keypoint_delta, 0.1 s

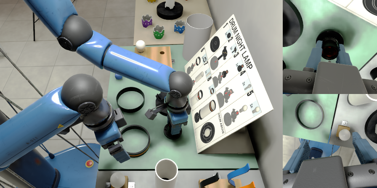R -90 551 283, 16 98 7, 37 0 -93, 94. L 79 709 415, -1 100 0, 23 0 -97, 33. Base. Camera 1554, -4 78 62, 100 5 0

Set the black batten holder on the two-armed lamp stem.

R500500500 L503470505491501531507501469
